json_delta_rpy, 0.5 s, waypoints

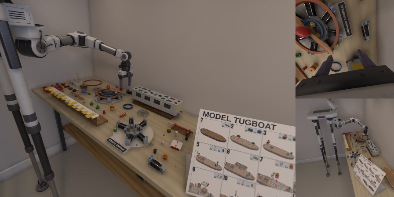R 729 -193 115, -1 -1 -100, 100 -4 -1, 76. Base. Camera -35 -945 501, 75 52 -41, 60 -80 8

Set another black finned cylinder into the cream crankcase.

{"arm": {"position": {"x": 75.2, "y": 37.1, "z": -31.8}, "rotation": {"roll": 0.2, "pitch": 0.0, "yaw": 8.0}}, "base": {"forward": 0.1, "left": 0.3, "turn_left": 0.0}}
